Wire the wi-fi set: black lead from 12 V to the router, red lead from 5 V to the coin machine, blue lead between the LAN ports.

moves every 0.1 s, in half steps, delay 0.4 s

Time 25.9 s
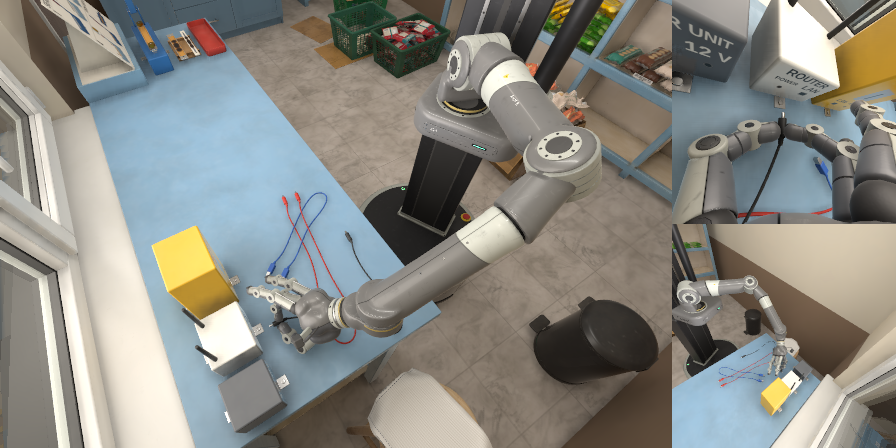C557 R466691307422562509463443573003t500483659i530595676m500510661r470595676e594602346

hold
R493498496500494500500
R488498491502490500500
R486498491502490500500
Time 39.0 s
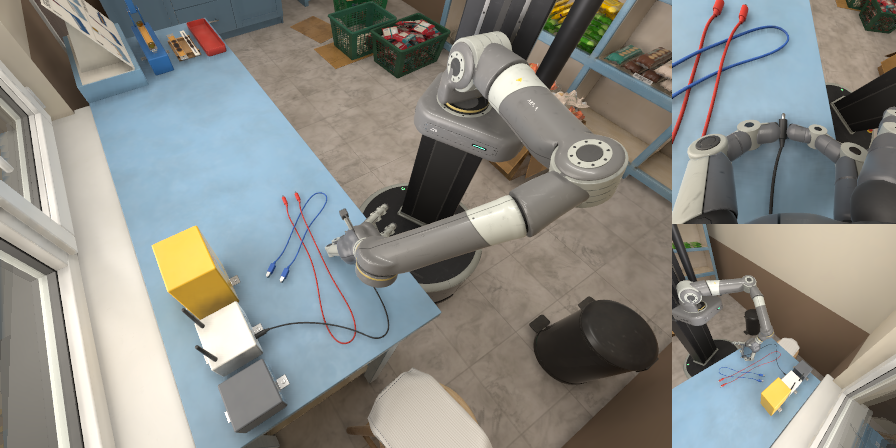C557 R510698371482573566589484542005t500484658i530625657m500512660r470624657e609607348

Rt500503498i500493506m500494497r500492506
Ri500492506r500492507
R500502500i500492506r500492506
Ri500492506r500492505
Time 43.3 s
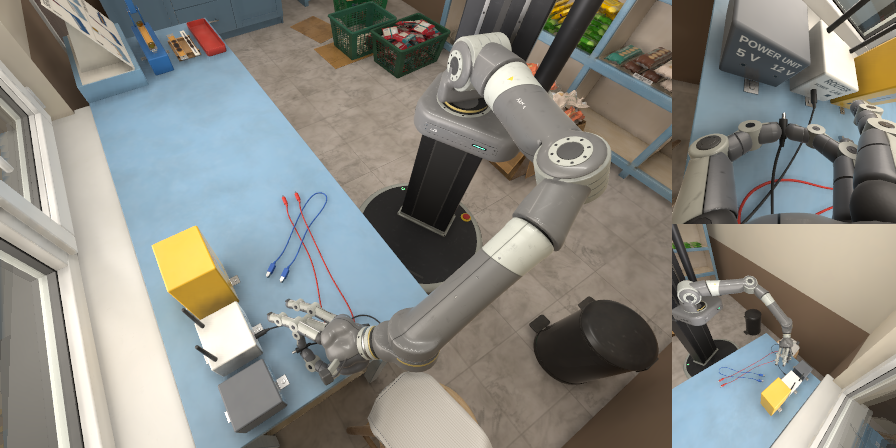C557 R479690290423564507459443571004t500485658i530595676m500512661r470595676e597606346

hold
hold
hold
hold
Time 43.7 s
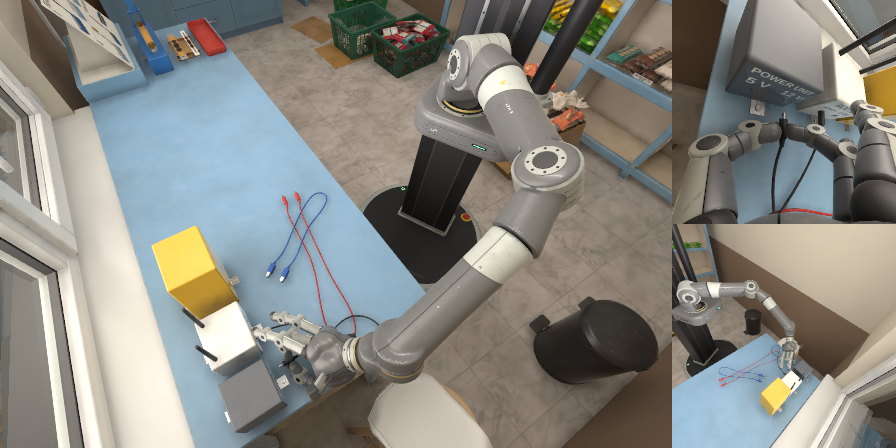C557 R474692286423564505457442569004t500485658i530595676m500512661r470595676e592609346

R495500497498498501500
R489500495498496501500
R489498495498494501500
R489498495498494501500
R491498494
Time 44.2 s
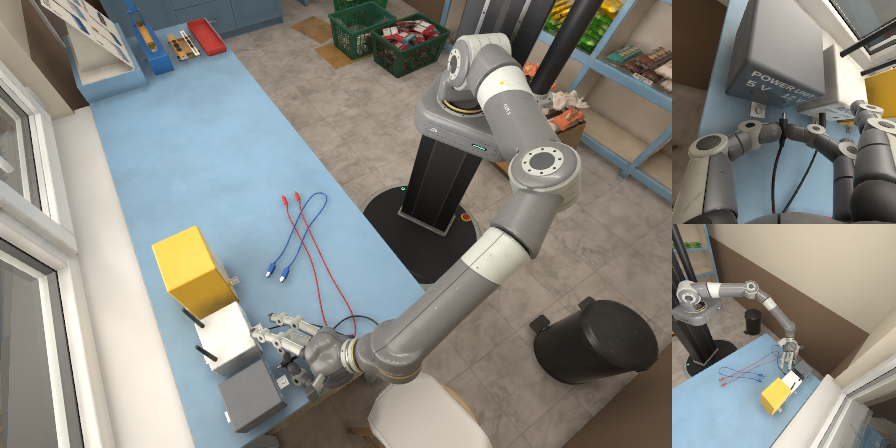C557 R473692286423564505457443569004t500485658i530595676m500512661r470595676e592609346

R491500494
R493500494
R493500496
R491500496
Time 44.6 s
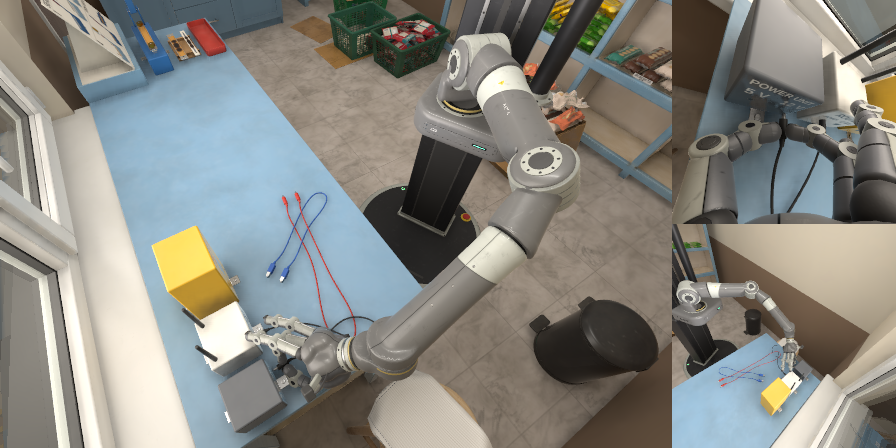C557 R471692284422563501455443569004t500485658i530595676m500512661r470595676e591609346

R491500494
R491500494
R489500493
hold
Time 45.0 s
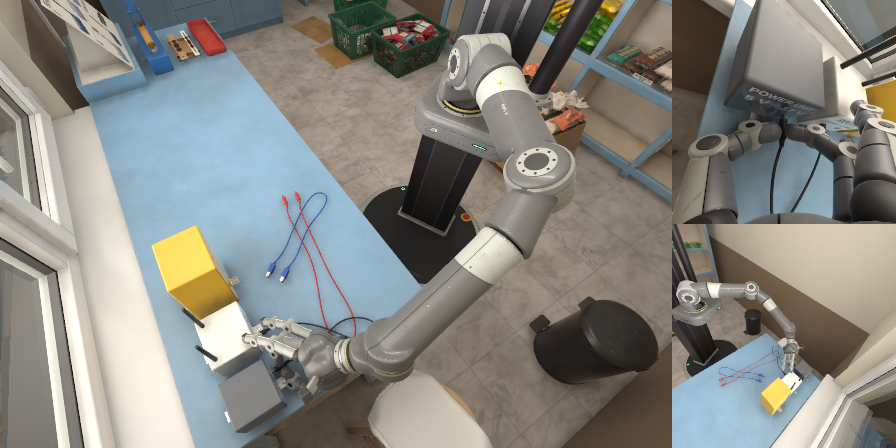C557 R470692283422563501455443569004t500485658i530595676m500512661r470595676e589610346

hold
R496500499
R502500500500500500500t500511494m500483490
Rt500504498m500494497
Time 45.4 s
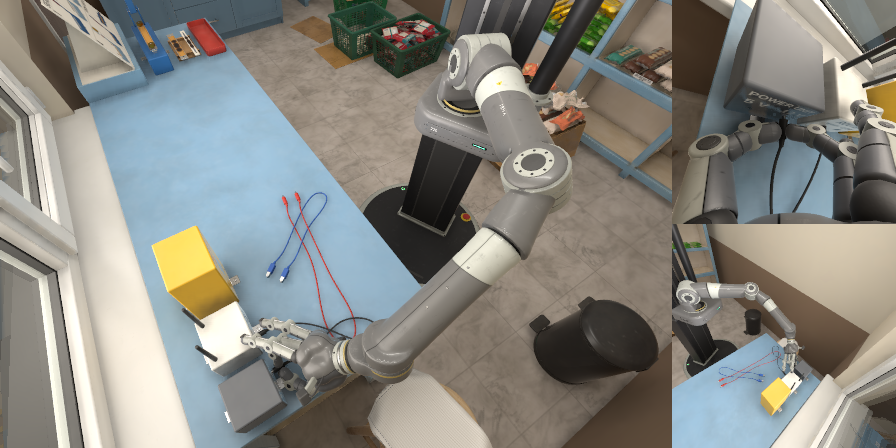C557 R469692283422563501455443569004t500484658i530595676m500512660r470595676e588610346

R501500502t500499500m500501500
Rt500498500m500502500
Rt500496500m500504500
R500500500t500495500m500505500
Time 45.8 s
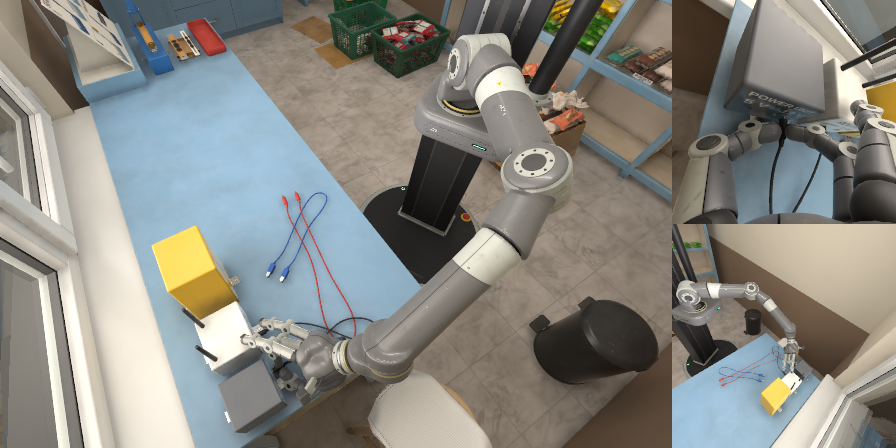C557 R469692283422563501455443569004t500484659i530595676m500511660r470595676e589610346

Ri500514492m500505500r500515492
Ri500520488r500519489
Ri500521487r500519489
Ri500516489r500516489
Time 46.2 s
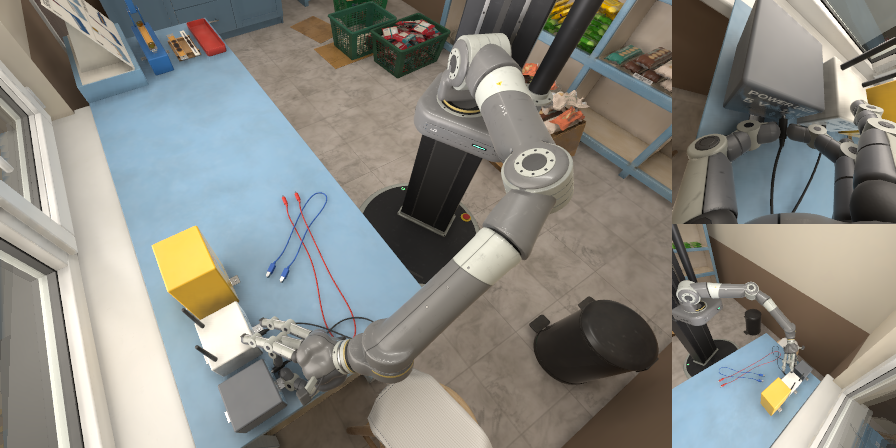C557 R470692283422563501455443569010t500481659i530595676m500515660r470595676e589610346

R502502500t500500499i500511491r500512491
R505506505500500502500i500507494
R507508512499500504500r500504496
R507508512497500503500i500503498r500503497
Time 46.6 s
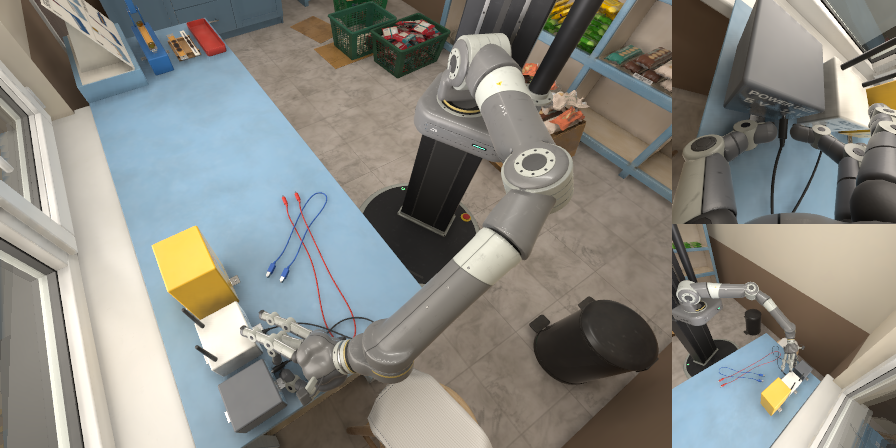C557 R470692283422563501455443569015t500479658i530617663m500518661r470617664e589610346

R508508510499500504500r500503497
R504506507500500502500r500505496
hold
Rt500500501r500503497
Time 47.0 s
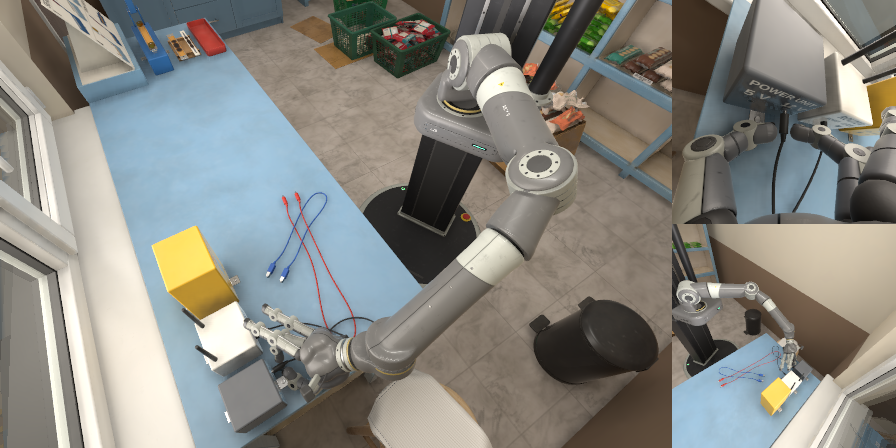C557 R471693285421562500456443569015t500479657i530624657m500518661r470621660e592611346

Rt500504501m500495500
Rt500505501
Rt500505500m500494500
Rt500504500m500494500
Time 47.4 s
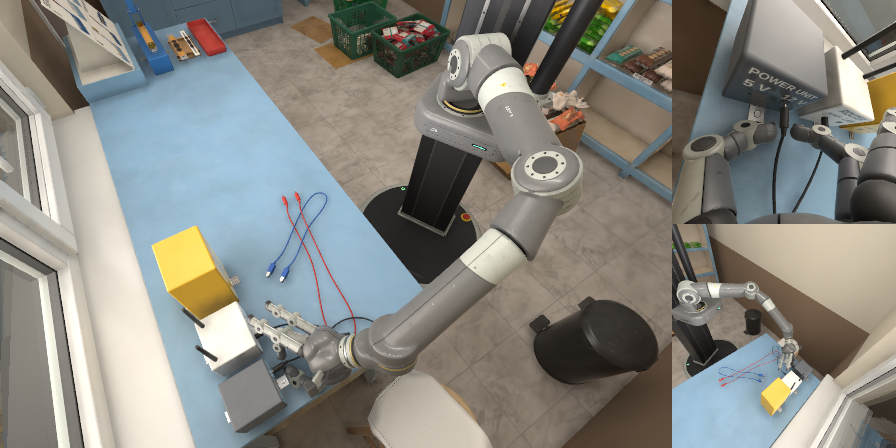C557 R471694286421561500456443570015t500480657i530625657m500518661r470625657e594611346

Rt500499499m500499499
Rt500503497i500498502m500493495r500497503
Rt500507495i500495505m500487491r500493506
Rt500512493i500491507m500481488
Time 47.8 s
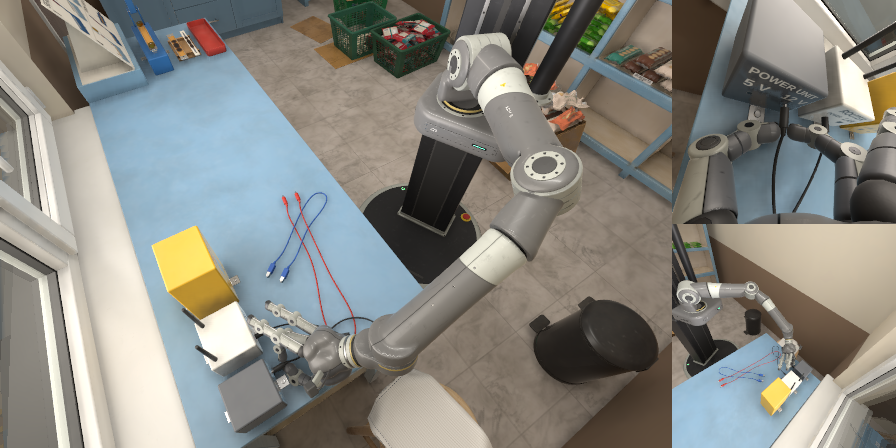C557 R471694286421561500456443570006t500484658i530625657m500513661r470625657e594611346

Ri500491507r500492506
R499498498t500511494i500492506m500481489r500492506
R497496495t500512494i500492506r500492506
R493496494t500512493i500492505m500480488r500492505
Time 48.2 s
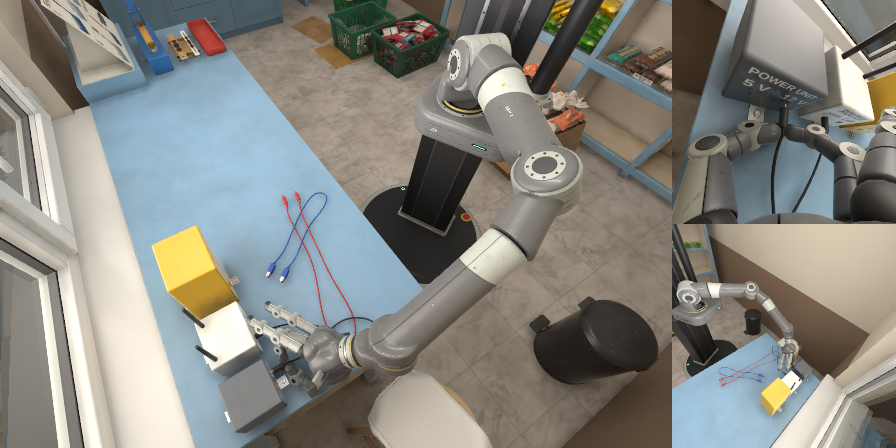C557 R471694286421561500456443570003t500485657i530620661m500511659r470619661e594611346

R490496491i500492505m500479487r500492505
R486496489t500512493i500492505r500492505
R484496488i500492505r500492505
R482496488i500493504r500492504
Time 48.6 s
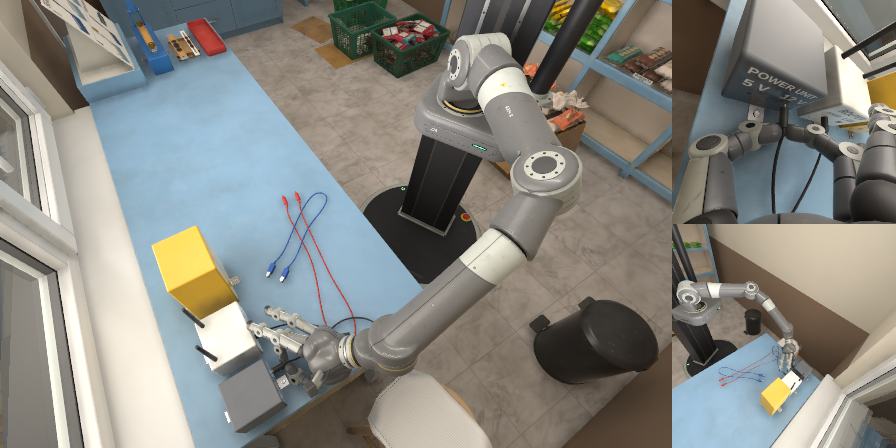C557 R471694286421561501456443570002t500485657i530610668m500511659r470610668e593611346

R484496488
hold
Ri500498500r500496502
hold
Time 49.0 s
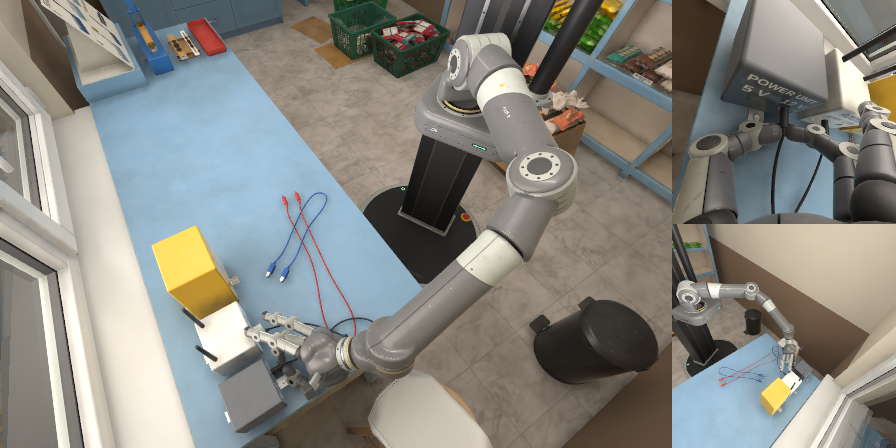C557 R470694285421561501457443570002t500485657i530601674m500511659r470601674e592612346

Ri500498501r500497501
Ri500497501
R490496491
R495496495
R499496498
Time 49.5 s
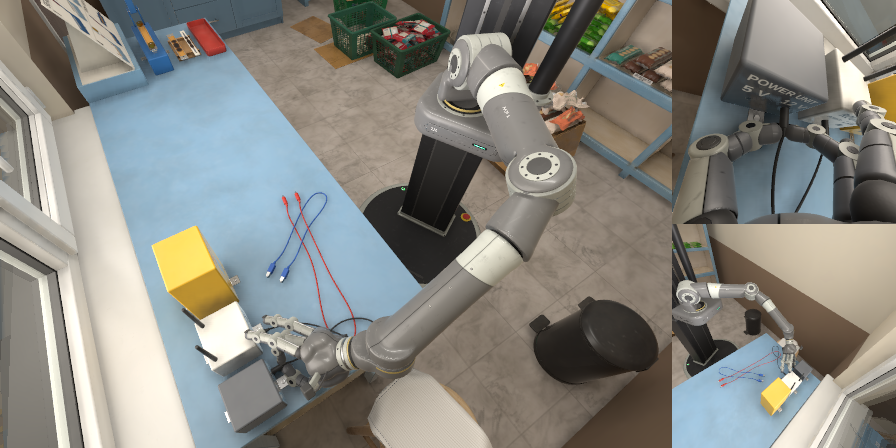C557 R470694285421561501456443570002t500486657i530597675m500511659r470594676e592612346

R502496500
R501496502
R502498500
hold
hold
